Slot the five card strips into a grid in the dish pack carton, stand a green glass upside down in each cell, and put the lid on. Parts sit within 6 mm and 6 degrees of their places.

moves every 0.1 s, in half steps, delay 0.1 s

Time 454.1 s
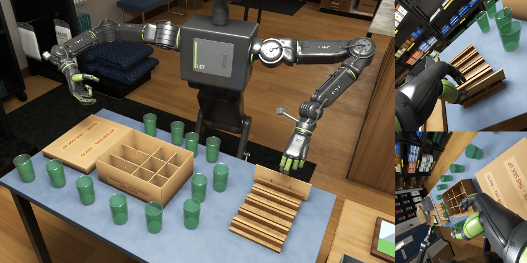C537 R410671541595500468482582446064t515507625i524586625m506586625r490540566l478539559e407651643 L590714485498600497549504587020t514471625i523435625m506436625r490460566l479461560e657629553

L499516504
L497530506497500500500t501493500i500504500m500505500
L497542506
L500546506497500500500t500493500i500504500m500505500
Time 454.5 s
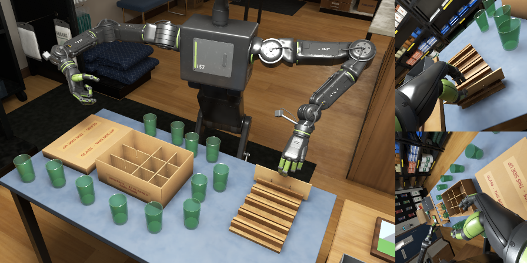C537 R410671542595500468482582446064t515507625i524586625m506586625r490540566l478539559e407651643 L589718485498600496550505587015t515468625i523437625m506438625r490460566l479461560e657630552

L500538506t500494499i500504500m500505500
L500524506t500494500i500504500m500505500
L503512506t500495500i500504500m500505500
Lt500496500i500505500m500505500
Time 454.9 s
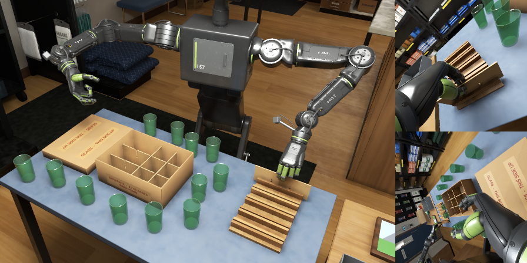C537 R410671542595500468482582446064t515507625i524586625m506586625r490540566l478539559e407651643 L589724485497600495550506587002t515460625i523443625m506444626r490460566l479461560e656635549

Lt500500499i500505500m500500499
Lt500500499i500505500m500500499
L503498503t500494498i500501499m500503498
L502484504t501488496i499502498m499506498r500500498l500500498
